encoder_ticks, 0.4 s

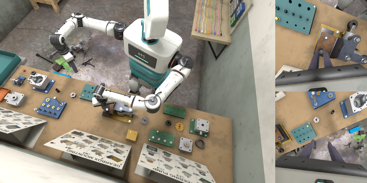R joints 91 75 -73 107 96 -107 45, 400 -400 213, 0 0 -100, -22 -98 0, 60. L joints 86 0 -93 73 87 -87 -59, 466 -59 74, 0 0 -100, -74 67 0, 16. Torso joints 400. Base. Camera 674 333 1090, -39 -26 -88, -59 81 2
3083,2904,1219,3262,3136,828,2559,60,3028,2046,995,2877,3036,1062,1378,16,400,0,0,2048

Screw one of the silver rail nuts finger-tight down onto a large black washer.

3086,2903,1221,3261,3138,822,2559,60,3041,2047,986,2878,3054,1070,761,0,396,0,0,2048
